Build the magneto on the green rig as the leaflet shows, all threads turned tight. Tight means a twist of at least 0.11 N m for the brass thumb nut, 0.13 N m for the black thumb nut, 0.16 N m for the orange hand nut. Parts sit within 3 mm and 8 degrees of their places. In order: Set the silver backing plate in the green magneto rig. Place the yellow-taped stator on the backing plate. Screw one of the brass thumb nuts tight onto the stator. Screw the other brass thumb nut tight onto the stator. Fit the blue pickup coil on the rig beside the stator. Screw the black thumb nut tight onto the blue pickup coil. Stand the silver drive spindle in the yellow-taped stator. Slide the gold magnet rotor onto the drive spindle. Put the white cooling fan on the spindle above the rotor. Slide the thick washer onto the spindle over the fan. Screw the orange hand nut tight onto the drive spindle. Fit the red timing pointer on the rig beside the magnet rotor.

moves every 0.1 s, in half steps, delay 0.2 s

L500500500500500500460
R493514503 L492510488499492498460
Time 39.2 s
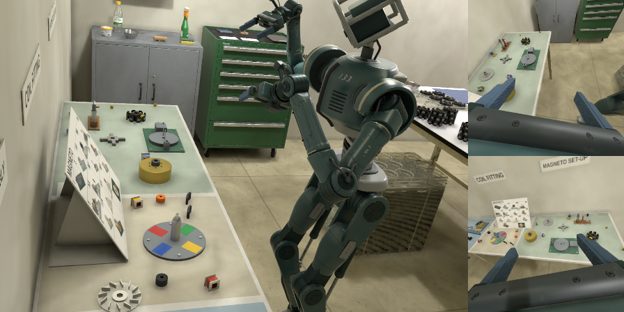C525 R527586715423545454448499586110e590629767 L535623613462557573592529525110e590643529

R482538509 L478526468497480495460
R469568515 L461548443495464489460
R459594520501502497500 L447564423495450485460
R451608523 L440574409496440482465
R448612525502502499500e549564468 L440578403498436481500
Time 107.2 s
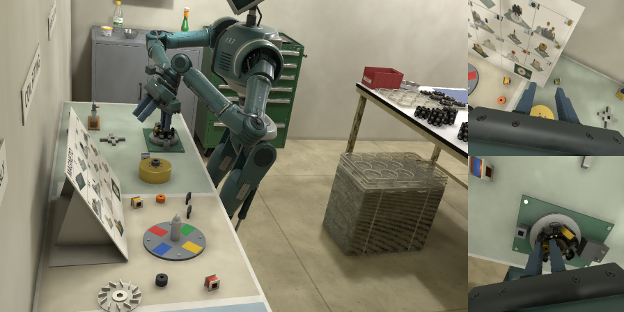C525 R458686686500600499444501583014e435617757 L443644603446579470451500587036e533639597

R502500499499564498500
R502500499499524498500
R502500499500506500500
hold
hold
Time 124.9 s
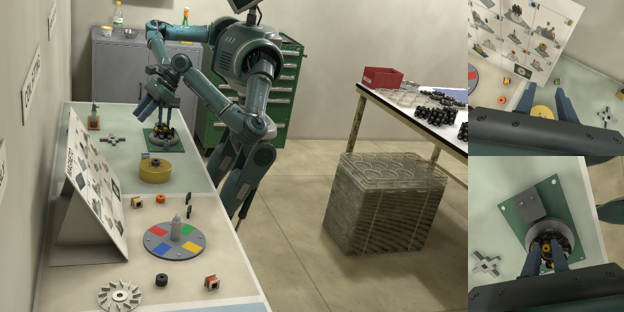C525 R455685696500600499600500506015e432608765 L443644603446579470451500587036e533639597

R500500500500508500500
R500500500500550500500
R500500500500592500500
R500500500500612500500
R500500500499618498500
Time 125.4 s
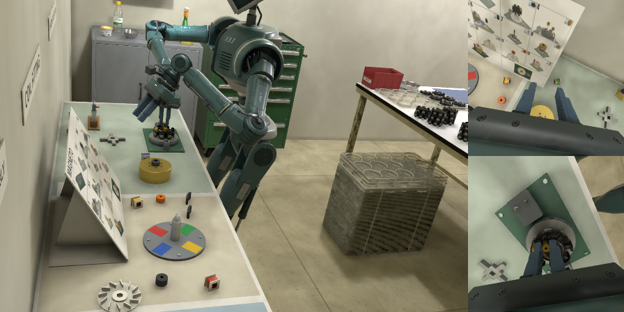C525 R455685696500600499596500471014e432609765 L443644603446579470451500587036e533639597

R500500500499620498500
R500500500500618500500
R500500500500618500500
R500500500500620500500
R500500500500620500500
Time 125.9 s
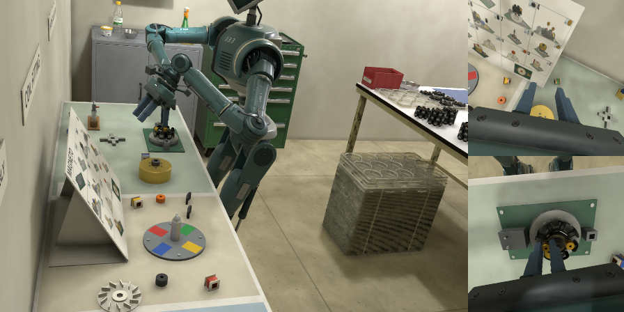C525 R455685696500600499519499402014e432612766 L443644603446579470451500587036e533639597

R500500500500618500500
R500500500500616500500e500510504
R500500500500618500500
R500500500500618500500
R500500500500618500500
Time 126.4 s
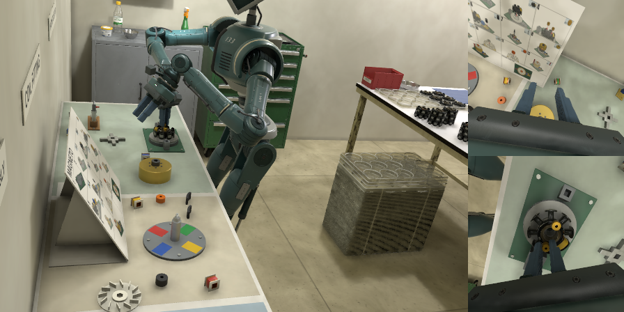C525 R455685696500600499421500438014e433616767 L443645603446579470451500587036e533639597

R500500500500618500500
R500500500500618500500
R500500500500618500500
R500500500500618500500
R500500500500618500500
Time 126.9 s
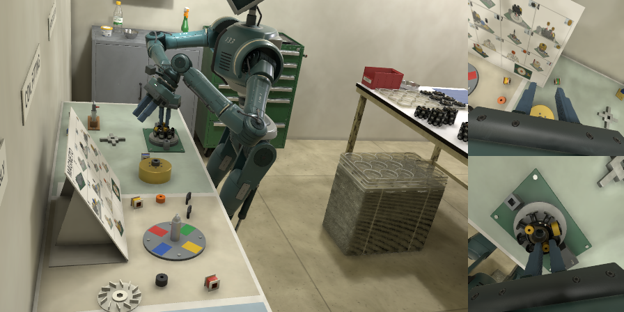C525 R455685696500600499409500542014e433621768 L443644603446579470451500587036e533639597

R502500499500618500500e502512504
R502500499500618500500
R502500499500618500500
R502500499500618500500
R502498499500618500500
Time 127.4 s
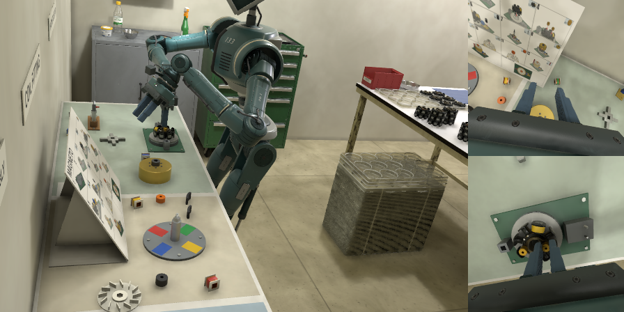C525 R455685696500600499495501600014e434626769 L443645603446579470451500587036e533639597

R502498499500618500500
R502498499500610500500
R502498499500570500500
R502498499498526501500
hold
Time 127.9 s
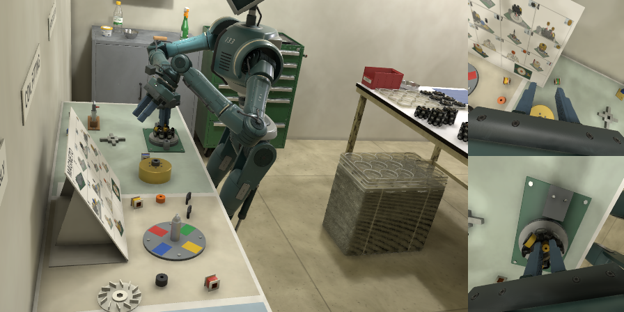C525 R455685697500600500578500562014e436632769 L443644603446579470451500587036e533639597

R502498499500500500500
hold
R502498499499500498510
hold
hold
hold
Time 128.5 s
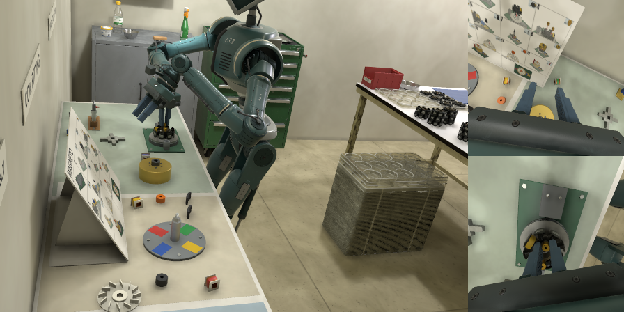C525 R455685696500600499580500561023e436632770 L443644603446579470451500587036e533639597

R500502500500492500500
R500502500501452502500
R500500500501408502500
R500500500500386500500
R498500501500382500500
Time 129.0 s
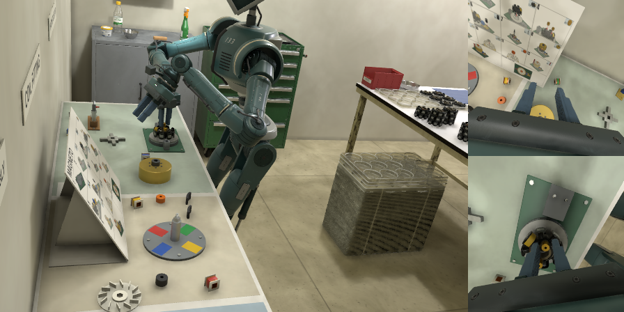C525 R455685696500600499554501584024e436630769 L443644603446579470451500587036e533639597

R498500501500382500500
R500500500500382500500
R500500500500382500500
R500500500500380500500
R500500500500382500500
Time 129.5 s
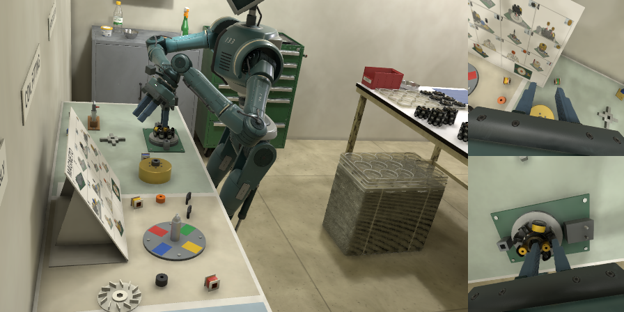C525 R455685696500600499451501587024e434624769 L443645603446579470451500587036e533639597

R500500500500382500500
R500500500500382500500
R500500500500382500500e495472498
R500500500500382500500
R500498500500382500500
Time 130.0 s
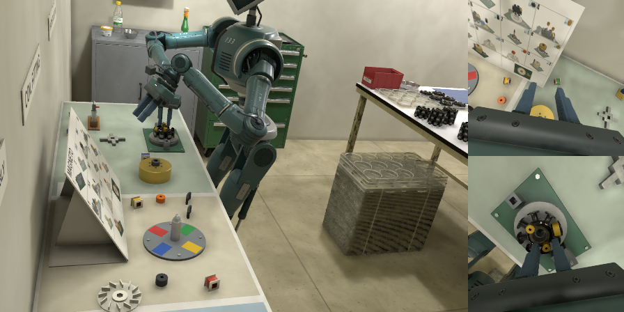C525 R455685696500600499400500496024e433618767 L443645603446579470451500587036e533639597

R500500500500382500500
R500500500500382500500
R500500500500380500500
R500500500500380500500
R500500500500382500500
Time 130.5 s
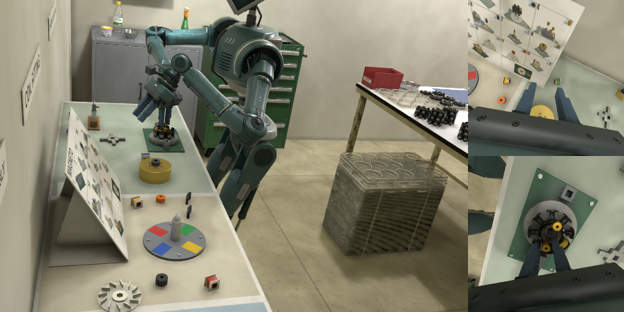C525 R455685696500600499458499409024e432614766 L443644603446579470451500587036e533639597

R500500500500382500500
R500500500500382500500
R500500500500382500500
R500500500500382500500
R500500500500382500500
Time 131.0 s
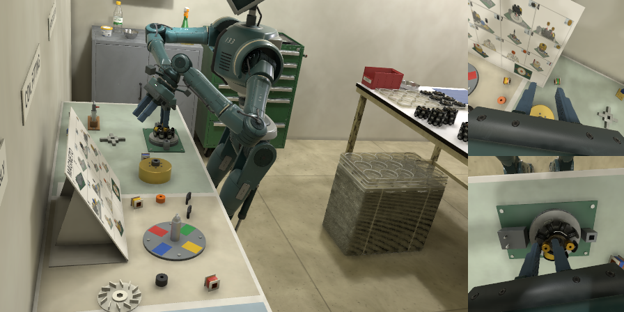C525 R455685696500600499561499421024e432611766 L443644603446579470451500587036e533639597

R498500501500382500500
R498500501500390500500
R500500500501430502500
hold
R500500500500496500500
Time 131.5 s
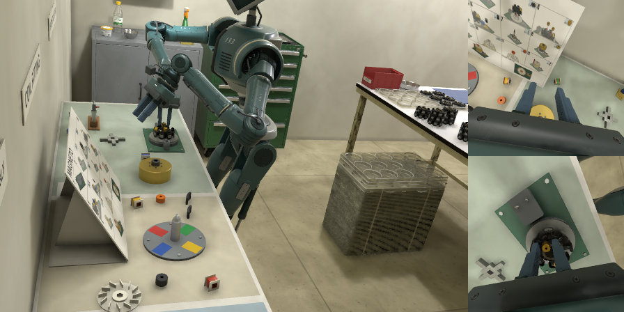C525 R455685696500600499600500504024e432608765 L443644603446579470451500587036e533639597

hold
hold
R500500500500500500476
hold
hold
hold
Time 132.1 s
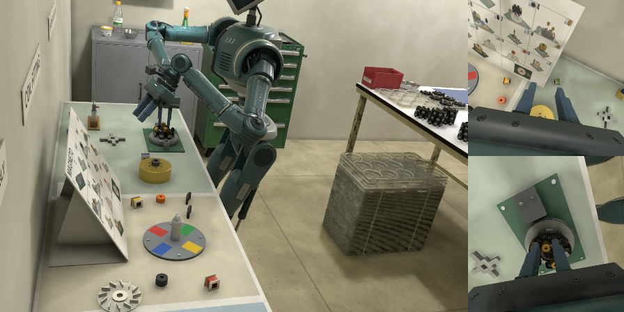C525 R455685696500600499600500506018e432608765 L443644603446579470451500587036e533639597

R500500500500508500500
R500500500500550500500
R500500500500594500500e500502500
R500500500500614500500
R500500500500616500500
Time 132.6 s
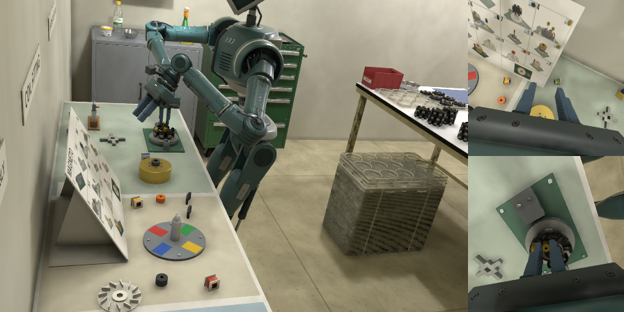C525 R455685696500600499598500481014e432609765 L443644603446579470451500587036e533639597

R500500500500618500500
R500500500500620500500
R500500500500618500500
R500500500500618500500
R500500500500618500500
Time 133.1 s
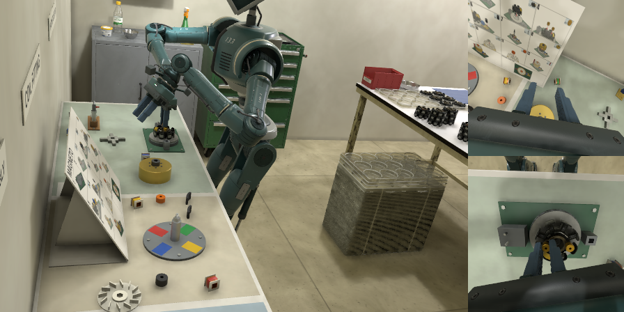C525 R455685696500600499529499404014e432612766 L443645603446579470451500587036e533639597

R500500500500618500500
R500500500500618500500
R500500500500618500500
R500500500498618501500
R500500500498618501500e501512506
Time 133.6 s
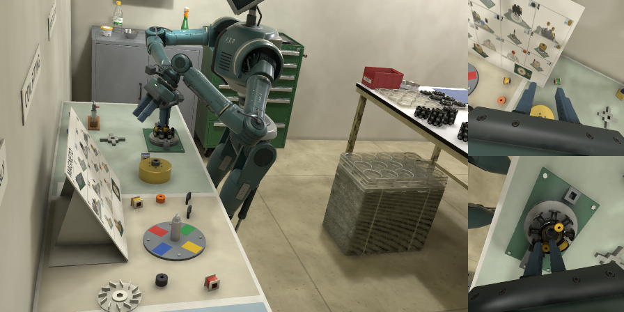C525 R455685696500600499428500430014e433616767 L443644603446579470451500587036e533639597

R500500500500618500500
R500500500500618500500
R500500500500618500500
R500500500500618500500
R500500500500618500500
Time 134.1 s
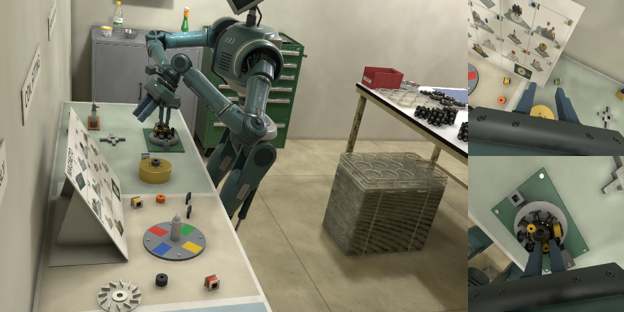C525 R455685696500600499405500531014e433620768 L443644603446579470451500587036e533639597

R502500499500618500500
R502500499500620500500e504516503
R502498499498620501500
R502498499498618501500
R502498499499616498500
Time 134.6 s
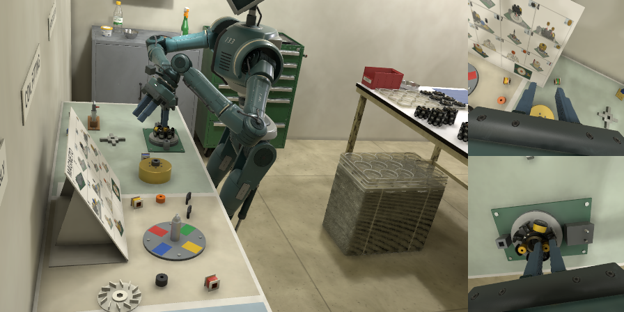C525 R455685696500600499485501599014e434626769 L443644603446579470451500587036e533639597

R502498499499616498500
R502498499499612498500
R502498499500570500500
R502498499500526500500
hold
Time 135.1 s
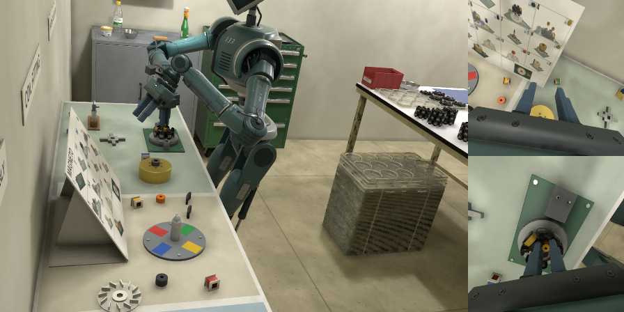C525 R455685696500600499577500564014e436632769 L443645603446579470451500587036e533639597

hold
R502498499500498500510
hold
hold
hold
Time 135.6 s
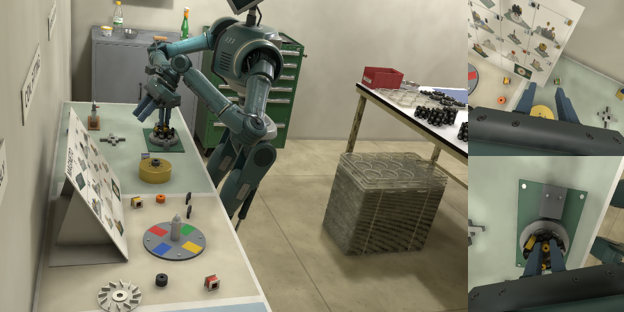C525 R455685696500600499580501561023e436632769 L443644603446579470451500587036e533639597

R498502501500492500500
R500502500500452500500
R500500500500408500500
R500500500500386500500
R498500501500382500500
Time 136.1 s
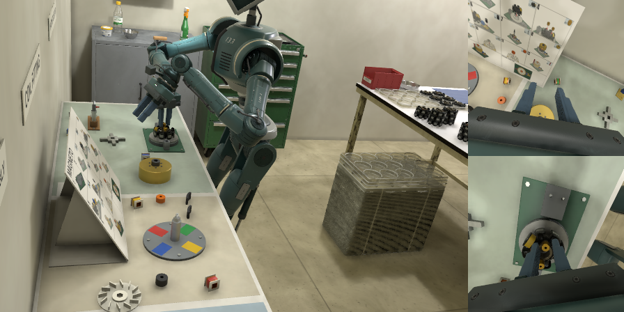C525 R455685696500600499563501578024e436630769 L443644603446579470451500587036e533639597

R500500500500382500500
R500500500500382500500
R500500500500380500500e494474496
R500500500500382500500
R500500500500382500500
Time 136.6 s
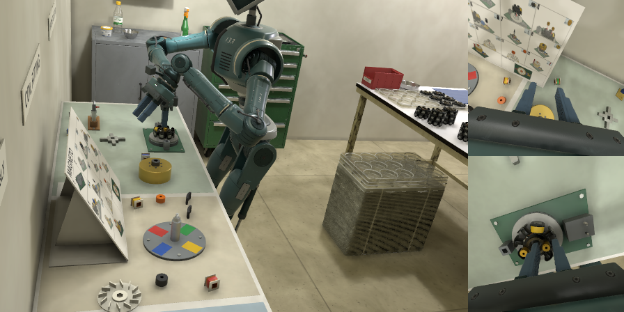C525 R455685696500600499460501592024e434623768 L443645603446579470451500587036e533639597

R500500500500382500500
R498500501500382500500
R500500500500382500500
R500500500500382500500
R500500500500382500500
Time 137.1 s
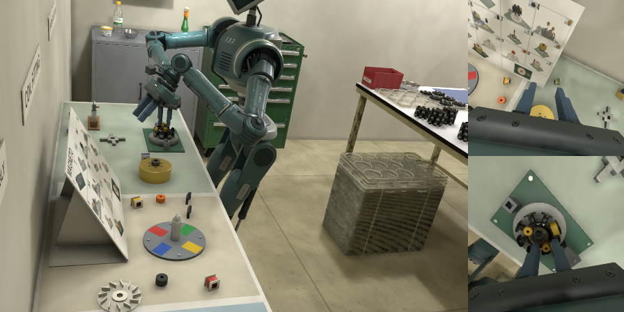C525 R455685696500600499400500507024e433618767 L443644603446579470451500587036e533639597

R500500500500382500500
R500500500500380500500
R500498500500382500500
R500498500500382500500
R500500500500382500500e498480496
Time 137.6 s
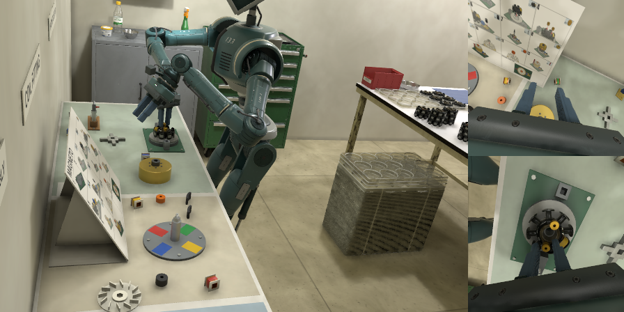C525 R455685696500600499448499414024e433614767 L443644603446579470451500587036e533639597

R501502502500380500500
R500500500500380500500
R500500500500382500500
R500500500500382500500
R500500500500382500500
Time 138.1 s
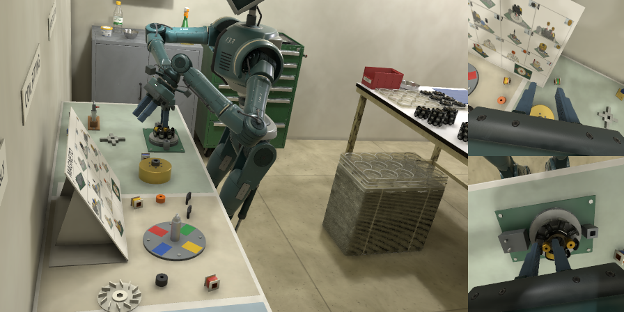C525 R455685696500600499553499415024e432610766 L443644603446579470451500587036e533639597

R500500500501382502500
R500500500501390502500
R500500500500430500500
hold
R498500501500496500500
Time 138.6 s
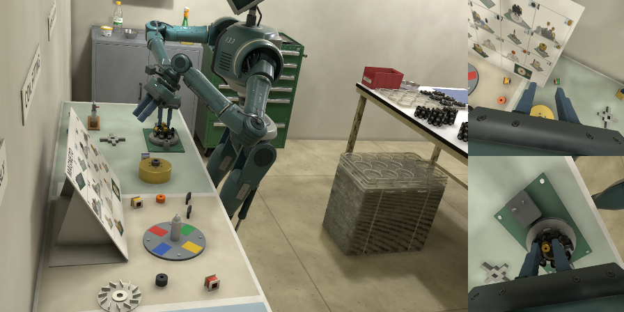C525 R455685696500600499600500501024e432608765 L443644603446579470451500587036e533639597

hold
hold
R500500500500500500476
hold
hold
hold
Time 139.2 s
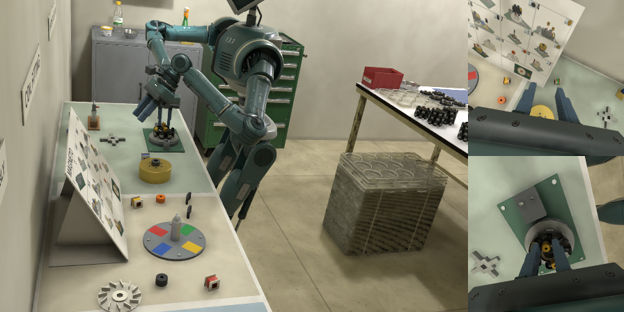C525 R455685696500600499600500506019e432608765 L443644603446579470451500587036e533639597

R500500500500508500500
R500500500500550500500
R500500500500594500500
R500500500500614500500
R500500500500616500500e500502500
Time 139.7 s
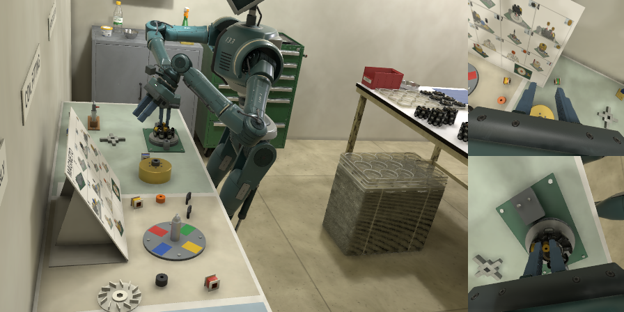C525 R455685696500600499598500482014e432609765 L443644603446579470451500587036e533639597

R500500500500618500500
R500500500500620500500
R500500500500618500500
R500500500500618500500
R500500500500618500500
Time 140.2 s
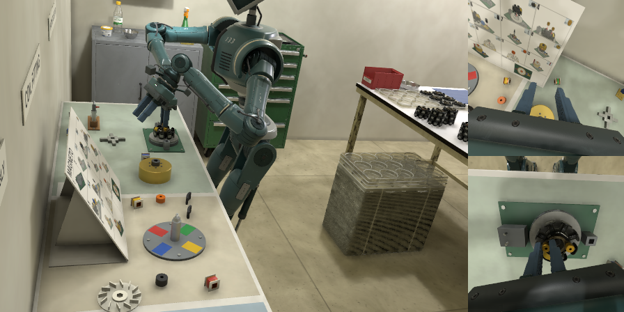C525 R455685696500600499529499404014e432611766 L443644603446579470451500587036e533639597

R500500500500620500500
R500500500500618500500
R500500500500618500500
R500500500500618500500
R500500500498620501500
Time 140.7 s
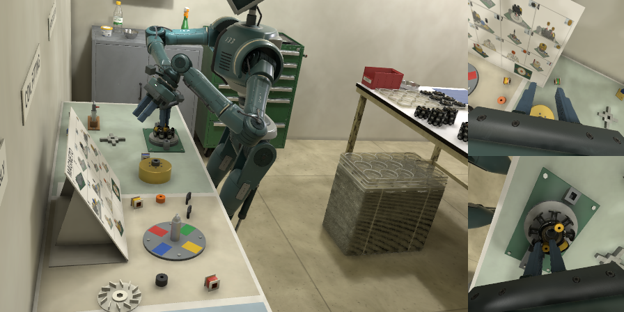C525 R455685696500600499429499430014e433615767 L443645603446579470451500587036e533639597

R501500502498618501500
R501500502500618500500
R501500502500618500500
R501500502499618498500
R501498502499618498500e503516505
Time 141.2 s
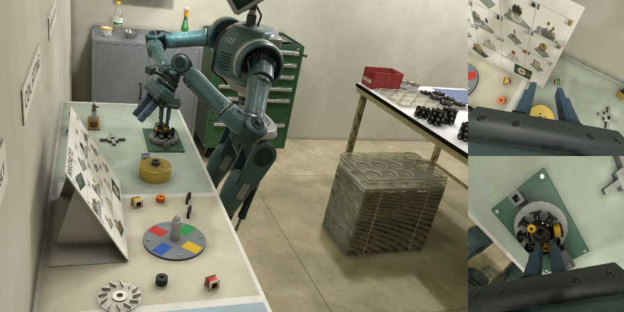C525 R455685696500600499405500531014e433620768 L443645603446579470451500587036e533639597

R503498501500618500500
R503498501500618500500
R502498499499620498500
R502498499499620498500
R502498499499618498500
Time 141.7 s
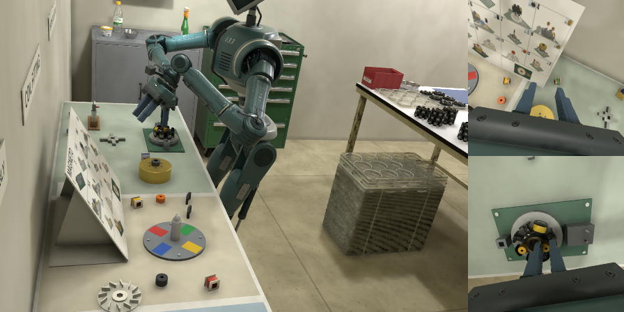C525 R455686696499600499484501599014e434626769 L442645603446579470451500587036e533639597

R502498499499618498500e505518502
R502498499499610498500
R502498499500570500500
hold
hold
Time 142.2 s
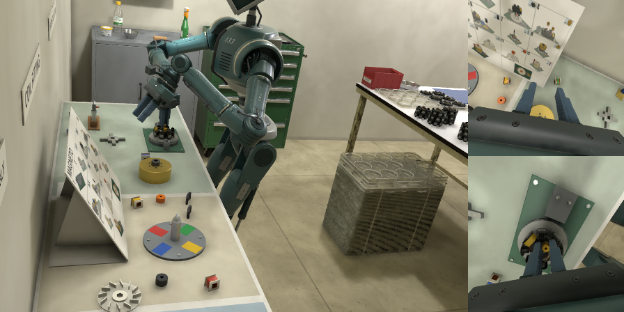C525 R455686697500600499577501564014e436631769 L443645603446579470451500587036e533639597

hold
R502498499499500498510
hold
hold
R500500500
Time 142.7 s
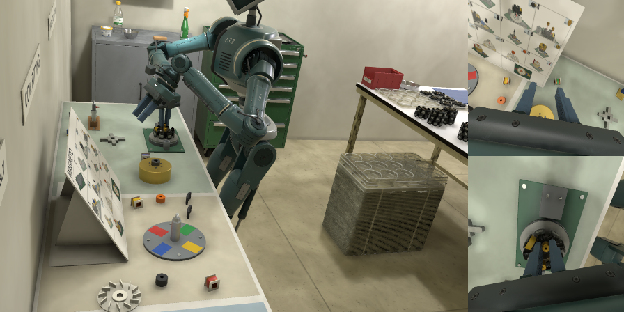C525 R455685696500600499580500560023e436631770 L443644603446579470451500587036e533639597

R500500500501474502500
R500502500501428502500
R500500500500394500500
R498500501500384500500
R498500501500380500500
